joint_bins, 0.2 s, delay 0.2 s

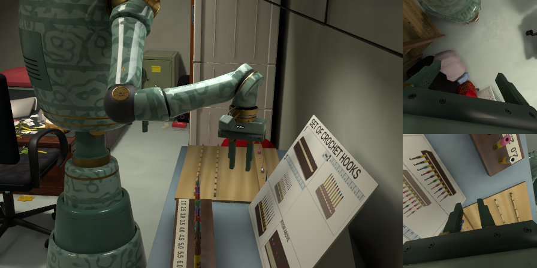R joints -34 30 51 114 94 -130 -13, 146 -558 139, -1 0 -100, -58 82 0, 30. L joints -7 3 -8 110 45 -125 53, 300 211 20, 0 0 -100, 0 100 0, 110. Torso joints 438. Base. Camera -597 -1326 566, 59 74 -31, 78 -62 2

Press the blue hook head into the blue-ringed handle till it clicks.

159 127 97 103 100 145 123 70 128 128 128 128 128 128 128 255 128 128 128 128
